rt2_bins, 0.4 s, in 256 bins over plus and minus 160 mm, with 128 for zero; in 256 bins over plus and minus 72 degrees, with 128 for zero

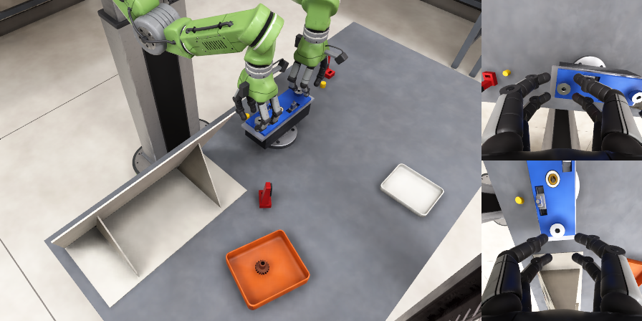R 514 -106 147, 0 0 -100, 100 -4 0, 40, tips 19 -28 147, 18 28 147, -18 25 146, -18 -24 146. L 521 83 146, 0 0 -100, 12 -99 0, 35, tips 18 26 146, 18 -25 146, -18 -26 147, -18 26 147. Base. Camera 948 -594 828, -43 43 -80, 70 71 1

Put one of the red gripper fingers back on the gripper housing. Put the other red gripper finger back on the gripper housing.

0 162 104 130 128 128 144 183 128 128 128 128 128 128 128 128 128 128 128 128 111 164 131 128 128 128 184 128 128 128 128 128 128 128 128 128 128 128 128 128 128 128
